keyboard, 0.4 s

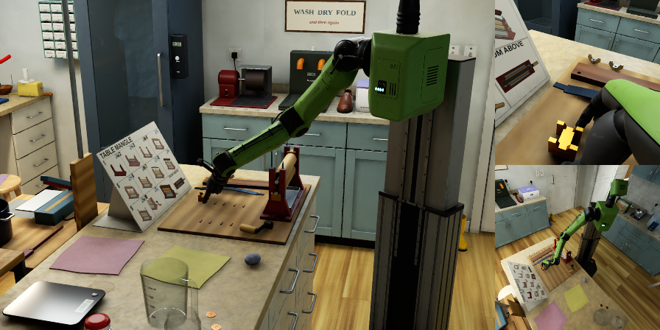R -154 863 2055, -41 91 7, 18 1 98, 28, tips 15 17 124, 15 78 125, 6 43 74, -10 40 66. Base. Camera 889, 0 34 94, 100 1 0

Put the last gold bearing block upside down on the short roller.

> x20 thumb 0 11 -1 index 0 -11 0
